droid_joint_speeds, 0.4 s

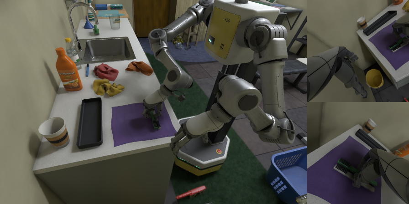R joints 76 -2 -87 83 37 -89 107, 565 240 932, 0 0 -100, 100 -5 0, 3, tips 17 37 122, 18 65 124, 7 48 69, -11 46 62. L joints 4 44 18 130 46 -97 16, 499 480 1032, 0 0 -100, -100 2 0, 104, tips 9 10 133, 25 -112 135, 6 -113 135, -11 -113 131. Torso joints 790. Base. Camera 727 755 1505, -23 -72 -66, -96 28 3

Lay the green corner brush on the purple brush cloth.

[0.00, 0.00, 0.00, 0.00, 0.00, 0.00, 0.00, 0.95, 0.001, -0.009, -0.001, -0.001, 0.008, 0.001, 0.000, 0.000, 0.000, 0.000, 0.000, 0.000, 0.00, 0.00, 0.00, 0.00, 0.00, 0.00, 0.00, 0.00, 0.000, 0.000, 0.000, 0.000, 0.000, 0.000, 0.000, 0.000, 0.000, 0.000, 0.000, 0.000, 0.000, 0.000, 0.000, 0.000]
